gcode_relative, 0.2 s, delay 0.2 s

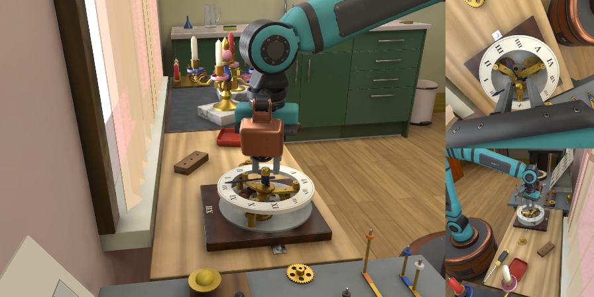R 637 263 106, -1 0 -100, -100 -6 1, 28. Camera 548 897 417, 24 -89 -39, -97 -25 -3

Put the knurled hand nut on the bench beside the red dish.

G91 G1 X0.3 Y0.2 Z0.3 A-0.1 B0.0 C-22.9 S28.5
